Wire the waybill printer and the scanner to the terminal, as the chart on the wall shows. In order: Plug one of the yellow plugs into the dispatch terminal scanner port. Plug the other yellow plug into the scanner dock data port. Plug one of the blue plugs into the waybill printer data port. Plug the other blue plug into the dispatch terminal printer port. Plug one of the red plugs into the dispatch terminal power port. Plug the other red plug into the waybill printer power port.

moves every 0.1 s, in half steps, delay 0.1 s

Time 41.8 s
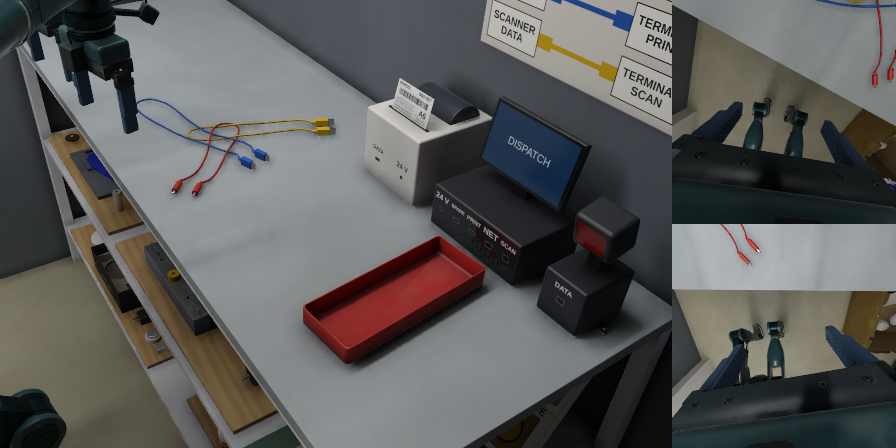C537 R414628478501600500573500432110e401574404 L369642547500600500573501432110e298598566

hold
B502498497
B506494488
B512488475
B519481462
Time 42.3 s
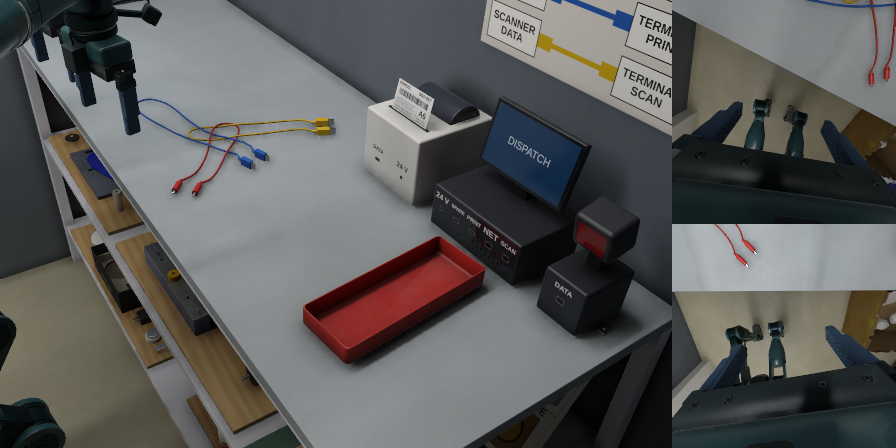C537 R417628476501600500572500430110e401574403 L373642545500600500572500430110e301598566

B525475451
B529470442
B532467435
B534463428
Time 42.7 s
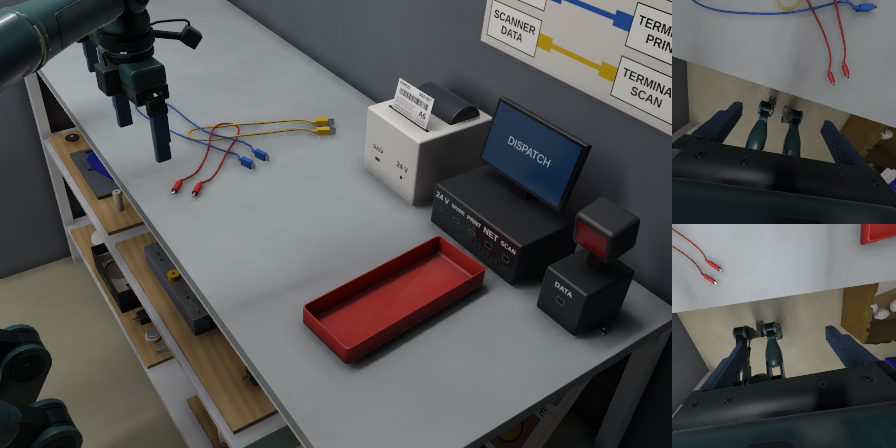C537 R434628458501600500560500420110e407574389 L401642533500600500561500420110e329598565

B536461425
B536461424
B536462425
B534463428
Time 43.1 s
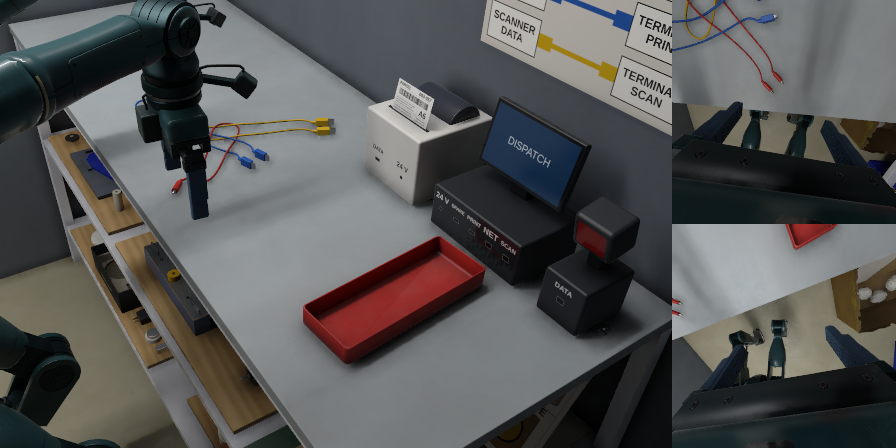C537 R454628426501600500541500409110e413574366 L438642507500600501542501409110e374598554

B532466435
B528471443
B523476452
B518481462
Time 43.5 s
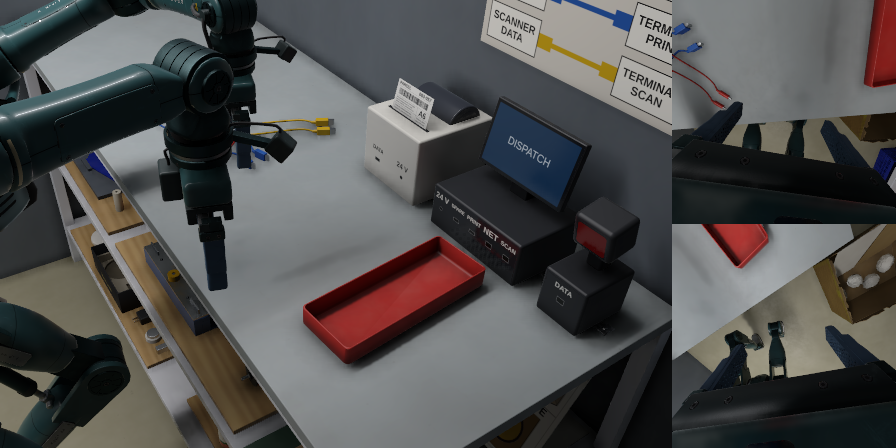C537 R465628397501600500524500403110e413574345 L464642479500600501524501403110e411598536

B512488475
B506494487
hold
hold
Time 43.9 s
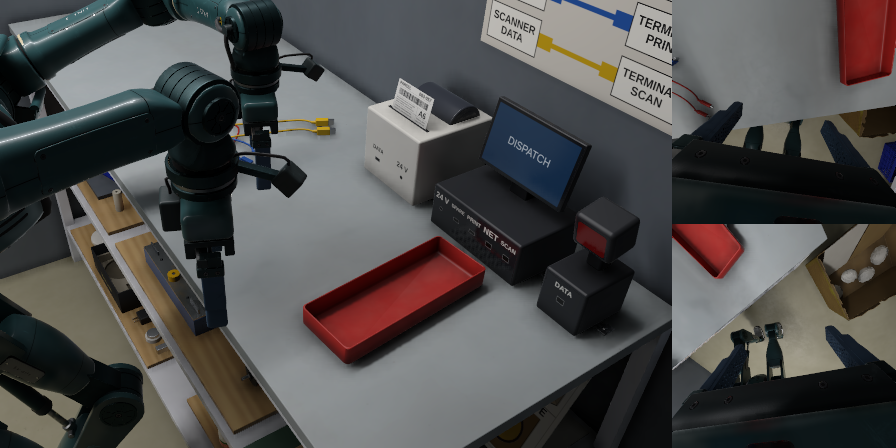C537 R467628386501600500518500402110e412574336 L472642469500600501518501402110e426598527

hold
hold
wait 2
R500498502502502500500
R500498502506506498500
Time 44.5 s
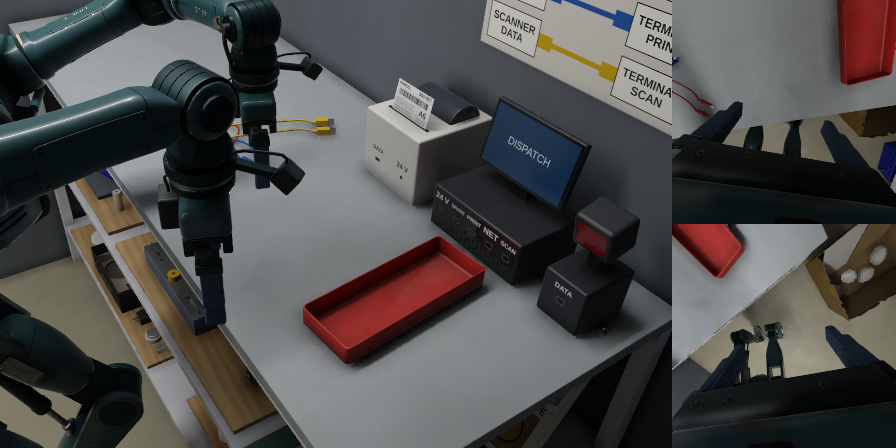C537 R467628387501600500518500402110e412574336 L471642469500600501518501402110e426598527

R500496504512512497500e487502489
R500494506516516497500
R501492508520520497500e477502485
R501490510526524496500e473504482
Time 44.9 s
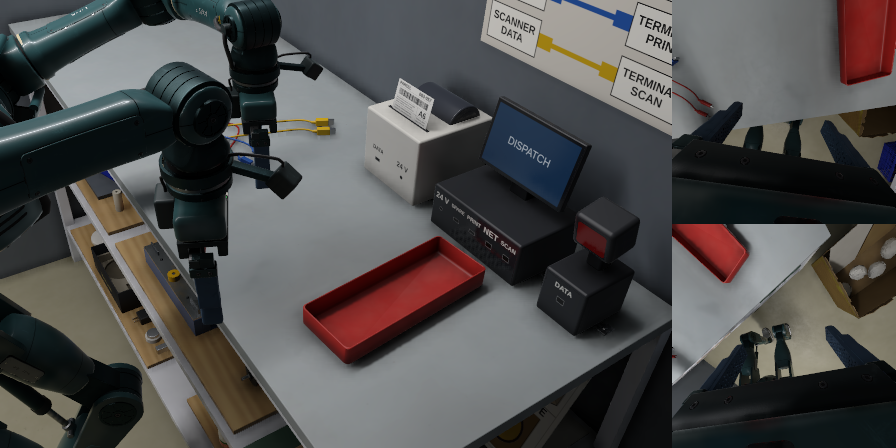C537 R467627388502600507510507401110e409575334 L471642469500600501518501402110e426598527

R501484512530528496500e469508478
R503480514536532496500e468512474
R507476514540536499500e466516472
R509470517546540501500e464518470
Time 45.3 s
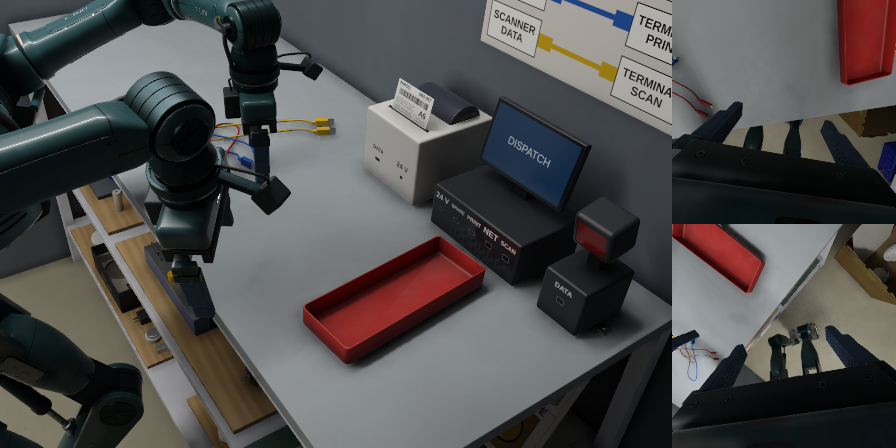C537 R467624390509596528491528405110e403576329 L471642469500600501518501402110e426598527

R511462517552544501500e462524468
R513452517558546504500e458530465
R515446515562546506500e462534468
R519438511567546510500e462540468
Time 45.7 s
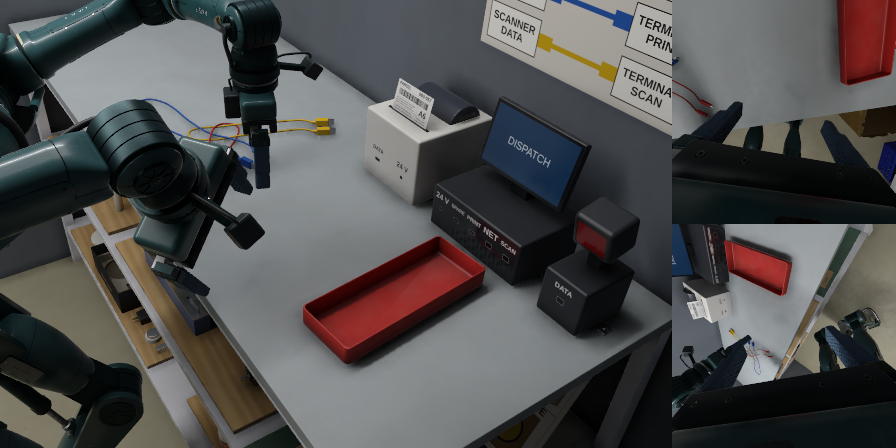C537 R469616394521580556464560428110e395581323 L471642469500600501518501402110e426598527

R522432505571546515500e466544468
R524426498577546519500e470550468
R527420490583544523500e474554468
R529420480588540528500e480560471
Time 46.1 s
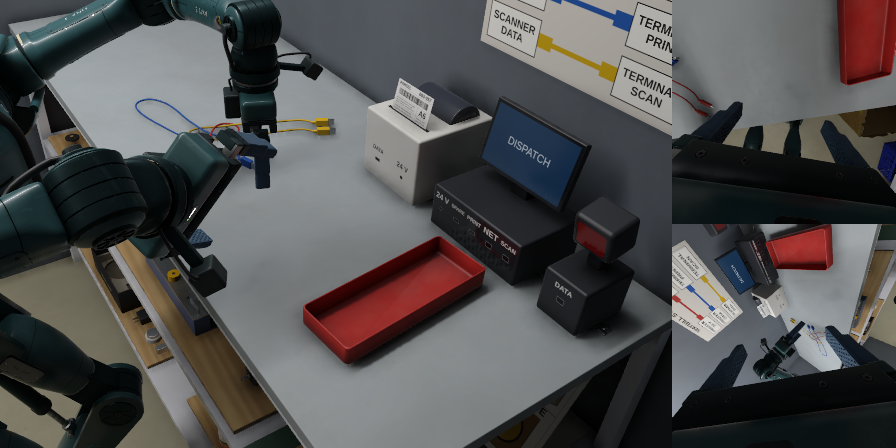C537 R474602395538546580441579483110e388590316 L471642469500600500518501402110e426598527

R530424472590536534500
R532430466592532538500
R535440460594528542500
R537452458597522548500
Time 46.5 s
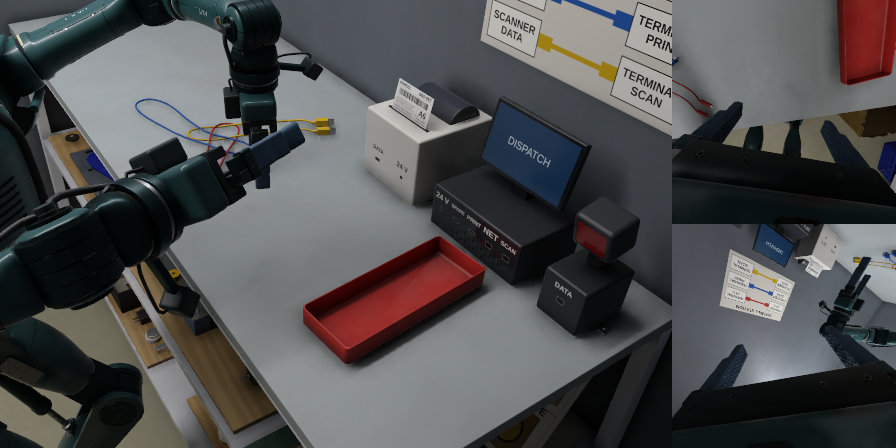C537 R480586390556502583428552547110e385603310 L471642469500600501518501402110e426598527

R539468460597516552500
R542484467593510554500
R544500477591506558500
R543518493586502562500
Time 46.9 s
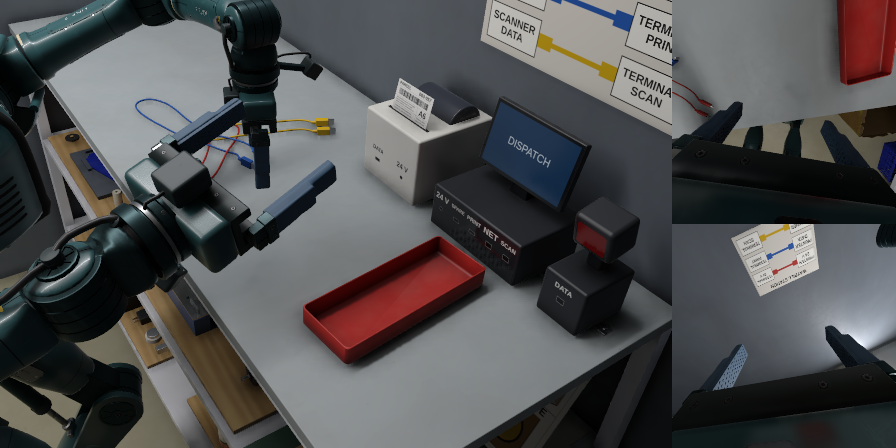C537 R488578381571473565430480568110e388616308 L471642469500600501518501402110e426598527

R539532511582498565500
R536544526574496567500
R530558540568494570500e553520513
R523568554565494576500e557510516 Le500498500
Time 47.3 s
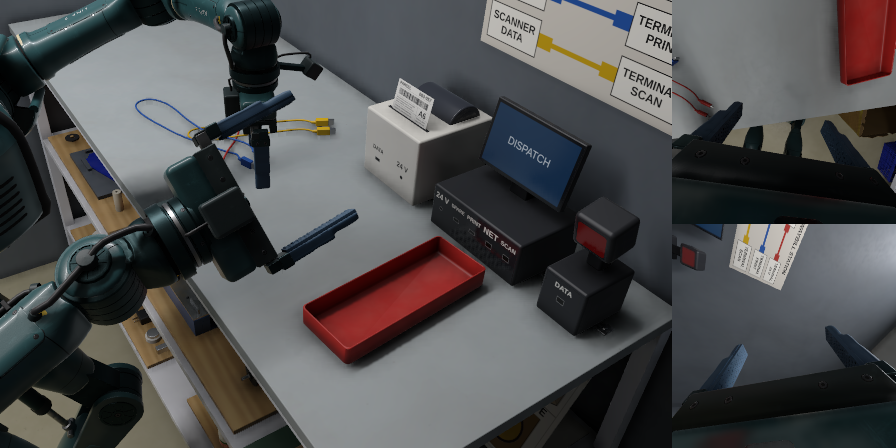C537 R496584383583475549454419536110e398624309 L471642469500600501518501402110e426598527

R520576561567494584500e563500522
R520580569576496597500e570492526 Le498496502
R520578565576498597500e566488530 Le498500500
R512566557570504591500e556486530
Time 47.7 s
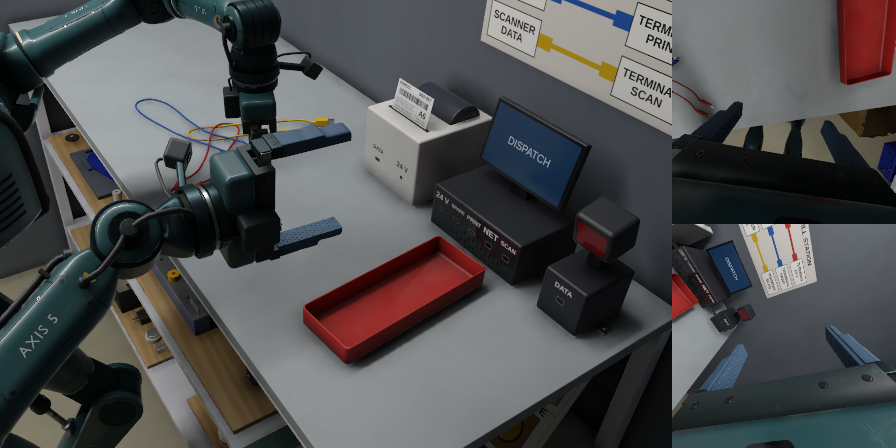C537 R501600395588504548512402486110e411625313 L471642469500600501518501402110e426597527

R505560554564508590500e554484531
R497556552557512588500e548486529
R489558545547516585500e542482529
R480562531535522580500e531474524
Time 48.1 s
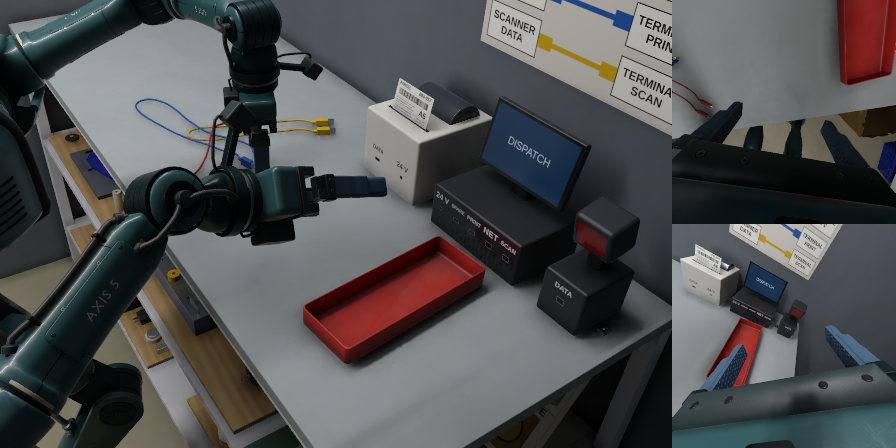C537 R503613407577535553563446445110e423622319 L471642469500600501518501402110e426598527

R471566512523528578500e519470517
R467568490511534573500e509470511
R468564472502536564500e502474504
R466558460497536554500e496474502
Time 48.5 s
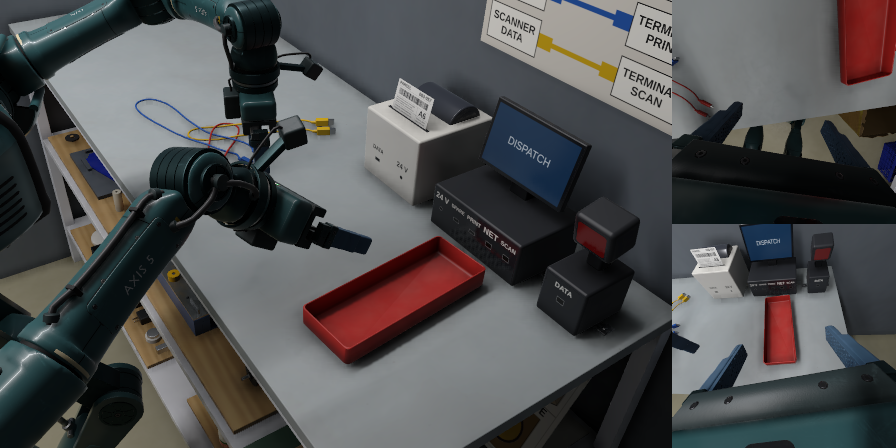C537 R498627410559564549566497425110e427617323 L471642469500600501518501402110e426598527

R465550456493534546500e492476499
R467540456491532540500e492478499
R468532460492530536500e494482500
R470526464492526530500e494484500
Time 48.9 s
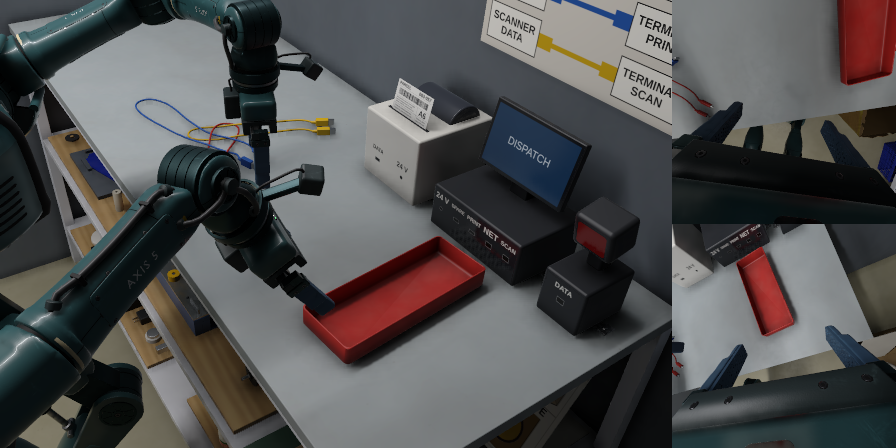C537 R490638401543584534543514411110e426612323 L471642469500600501518501402110e426598527

R474522468492522526500e494484500
R478516473493520522500e496488500
R481512479495516518500e496490500
R487508485495510512500
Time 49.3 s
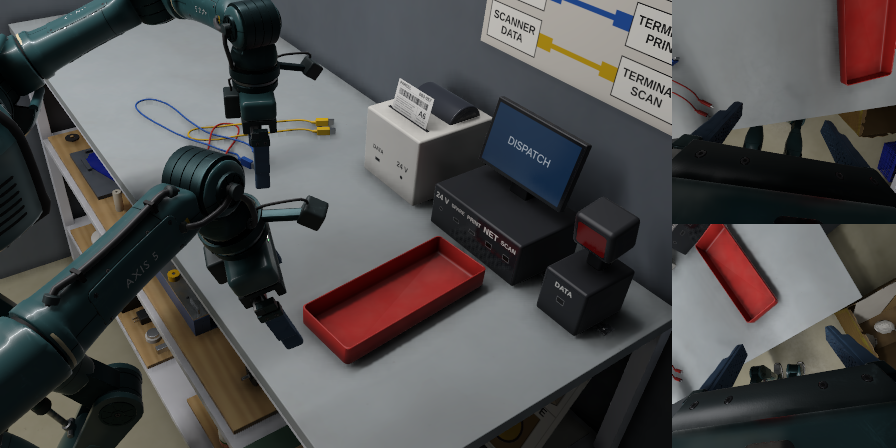C537 R485642395531592523524516404110e424609323 L471642469500600501518501402110e426598527

R493504490498506506500
R496502496498504504500
hold
R500500500500500500500
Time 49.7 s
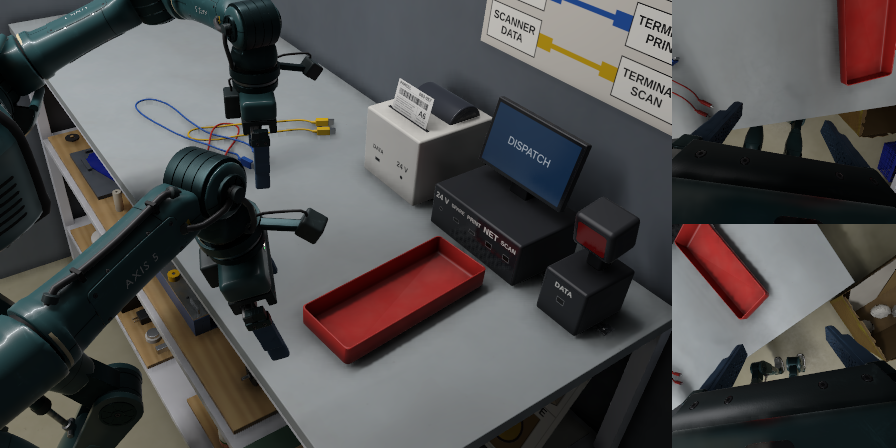C537 R483644392527594519517515403110e424608323 L471642469500600501518501402110e426598527

hold
hold
hold
L500500496498498500500
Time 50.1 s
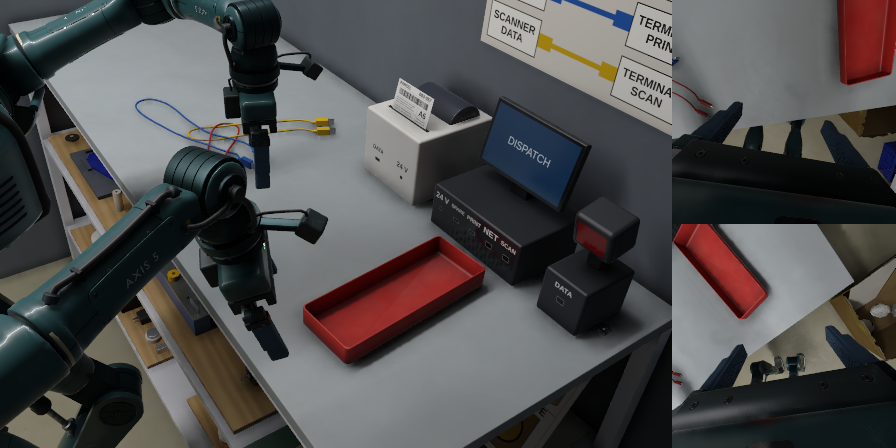C537 R483644392527594519517515403110e424608323 L471642469500600501518501402110e426598527

L501502492492494499500
L501504486488488501500
L501504480484484503500
L504504472478480503500
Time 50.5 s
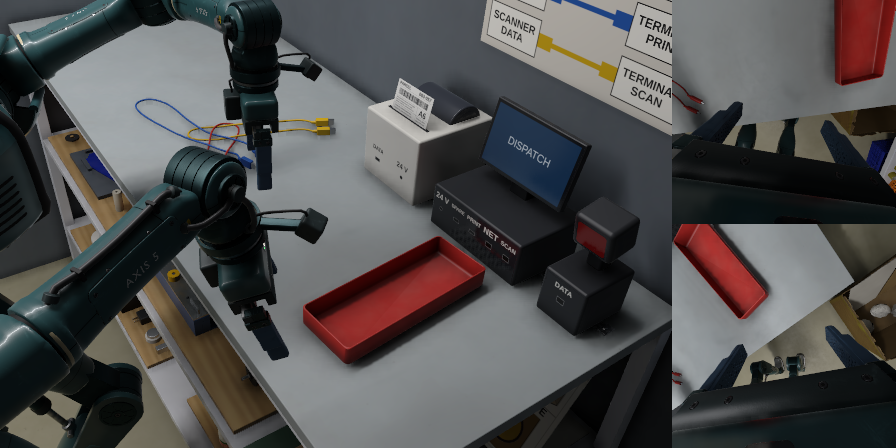C537 R483644392527594519517515403110e424608323 L471642467500600495524495403110e426599528

L504502466474474504500
L504500464470468506500e497514516
L507496460463464510500e497514518
L509492456459460513500e495518522
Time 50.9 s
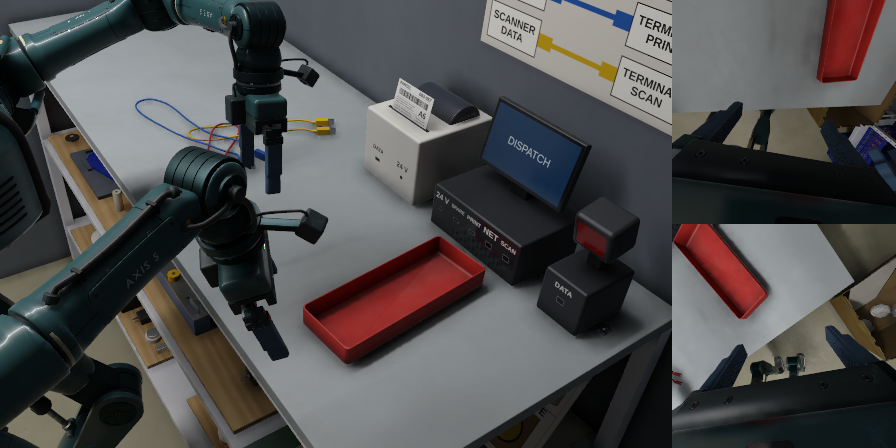C537 R483644392526594519517515403110e424608323 L472643460499597475543477413110e426602530

L511484453455454517500
L513476453453450521500
L517468455448446527500
L525460459444442535500
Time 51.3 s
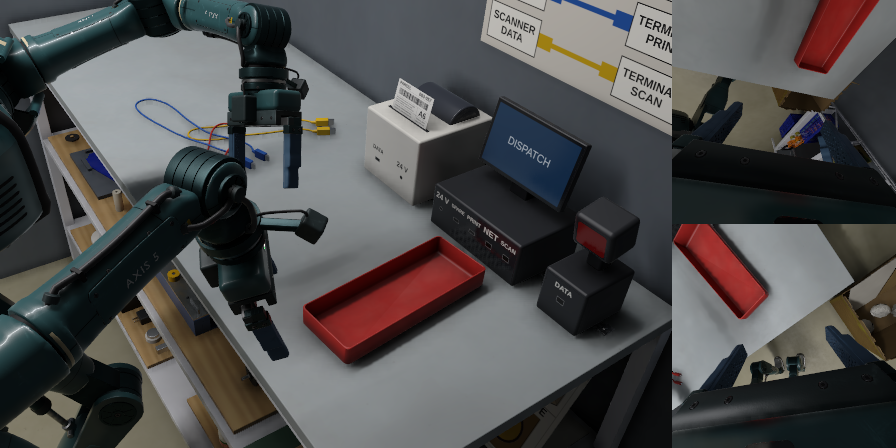C537 R483644392527594519517515403110e424608323 L475639450501583444573461444110e425606534

L532450468441440540500e490530527
L537442478437438546500e486530531
L545434491433438552500e484534533
L554430505428438560500e484538531
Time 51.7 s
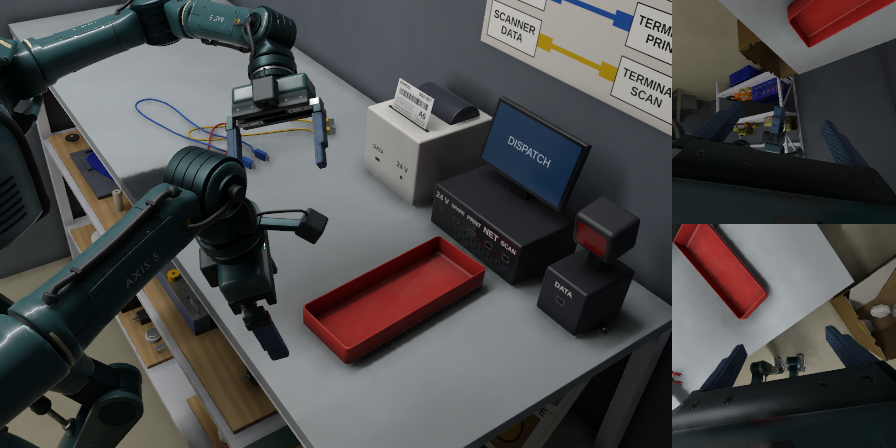C537 R483644392527594519517515403110e424608323 L482628444512554417597475498110e423613540

L565428524424438565500e482538531
L571430545419440571500
L578432567413442575500
L579442587409446574500
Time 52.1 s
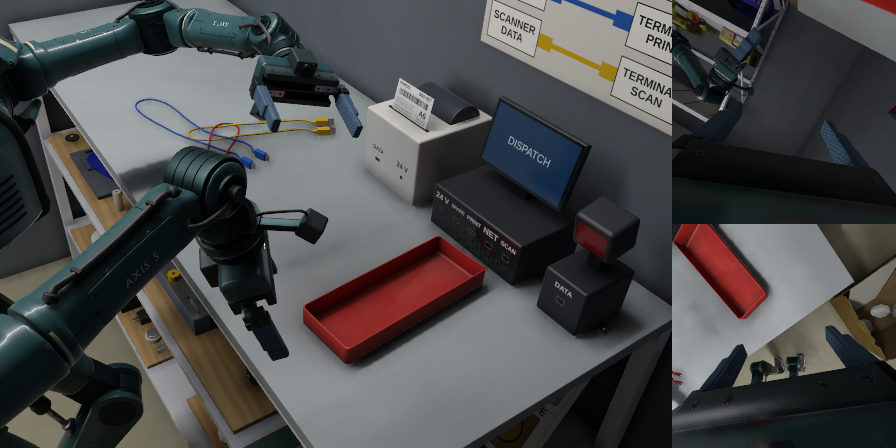C537 R483644392527594519517515403110e424608323 L495613450536514408586534539110e420620546

L583454611403448576500
L582468631399450574500
L582484657391448575500
L575504675387448571500
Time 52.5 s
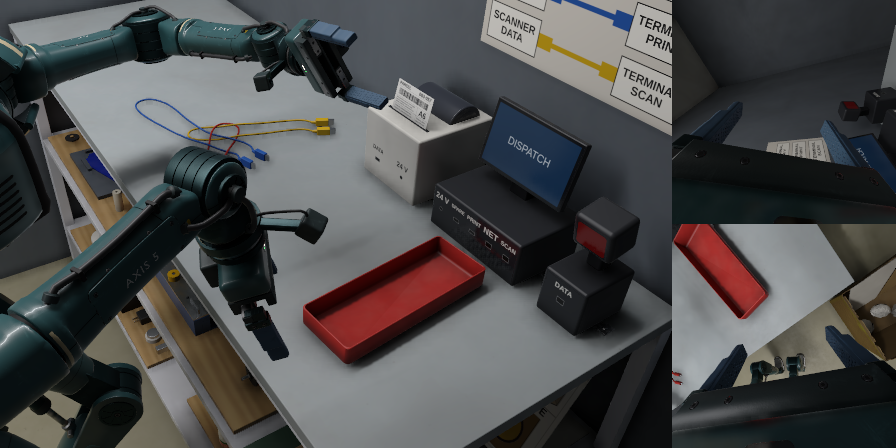C537 R483644392527594519517515403110e424608323 L513604475570483430536592515110e414627553

L566526691382446565500e468534524
L554550696382444559500e473524520
L538564689390442553500e477512517
L524576662409448550500e487504509
